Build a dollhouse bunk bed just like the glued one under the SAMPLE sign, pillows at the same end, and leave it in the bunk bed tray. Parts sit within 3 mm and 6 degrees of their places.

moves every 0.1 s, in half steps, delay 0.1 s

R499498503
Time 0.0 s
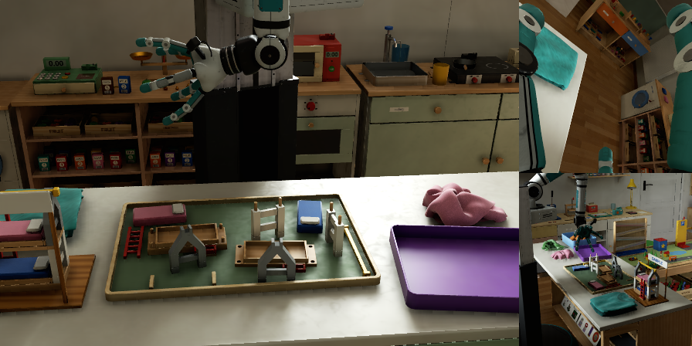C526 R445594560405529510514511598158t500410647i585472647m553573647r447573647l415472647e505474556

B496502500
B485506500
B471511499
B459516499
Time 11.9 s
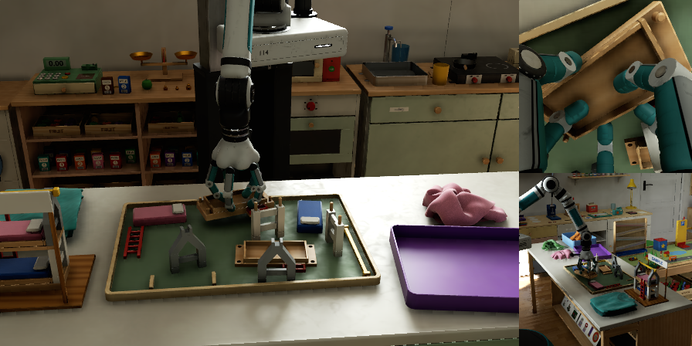C526 R486662551500600501538501407068t500452647i525492642m523531646r476532646l476492641e493513603

hold
hold
R499496503
R499498503m500486496r500485496
R499504498
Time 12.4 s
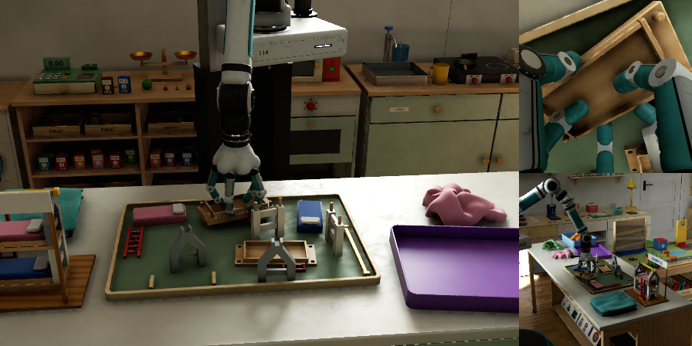C526 R486663551500600501538501408068t500452647i525492642m523531646r476531646l476492641e493513602

R500512496502500499500
R501512497
R501508502
hold
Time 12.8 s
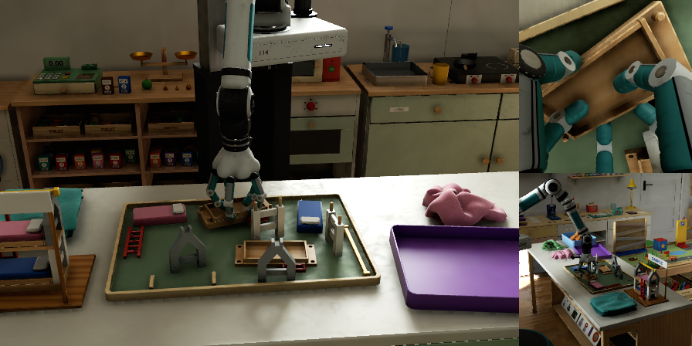C526 R487666550500600502538502408068t500452647i525492642m523531646r476531646l476492641e493516601

hold
Rt500514497m501490498r501489497
Rt500505499m500496499r500496499
Rt500499500m500501500r499500500
Ri501500500r499501500l499500500
Rm501501500
Rt500499500i502499500r499501500l498499500
Rt500497500i504499501m503502500r498502500l496499501
R498496501t500494499i511496502m506507500r494508500l489496502
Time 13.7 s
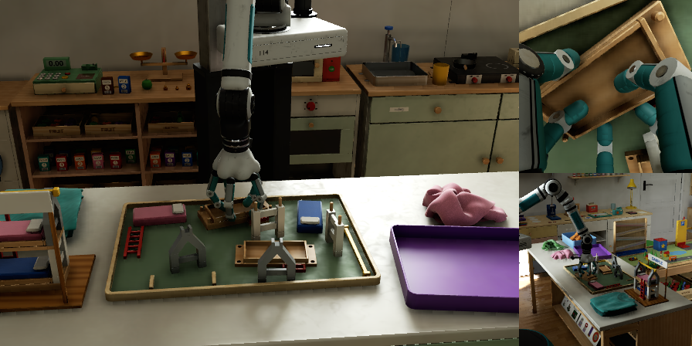C526 R486666550500600502538501408073t500449647i526492642m524533646r475533646l475491641e493516601

R500480500t500492499i520493504m508510500r493510500l480494504
R501460502t500491500i524492504m508512501r493511501l476492504
R505434502498502501500t500490500i522493503m507511501r493511501l478493503
R519420504494506500500t500490500i518494501m507511500r493510500l482494501
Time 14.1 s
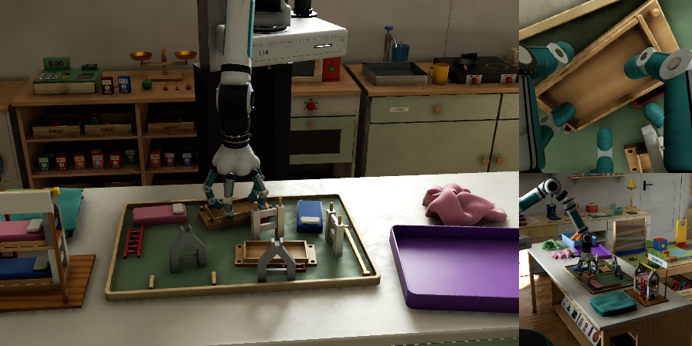C526 R487660550500600502538501407097t500439647i547484646m532544646r468544647l453485646e494510605

R552428501480516499500t500489500i514496500m507510500r493510500l485495500
R587450503471528498500t500489500i513496500m507510500r493510500l487496500
R608472501477534496500t500491500i511497500m506508500r494509500l489497500
R616488500489536494500t500496500l493498500
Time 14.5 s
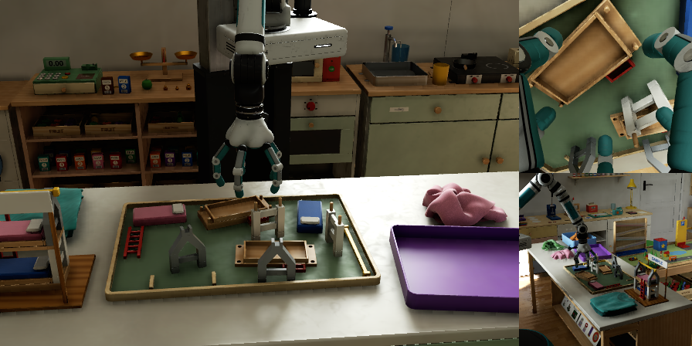C526 R500647550500599487523487404126t500425647i565479647m541556647r459556647l435479647e503499614

R617506497509536495500
R610518496522534496500t500502500
R582542496525526497500t500502500
R549558500518518497500t500502500
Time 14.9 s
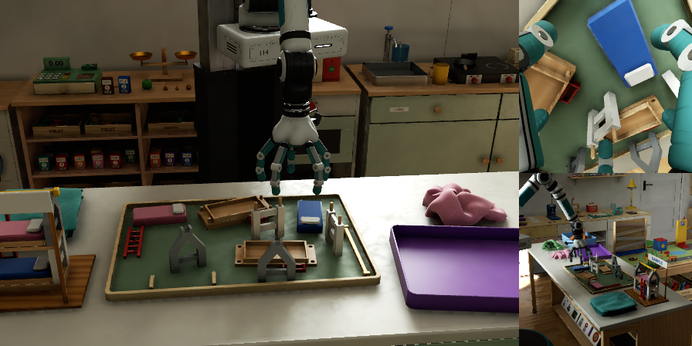C526 R524650549499600494498494400133t500424647i570477647m543559647r457560647l430477647e515505609

R522554500
R504536500502502499500
R499518503
hold
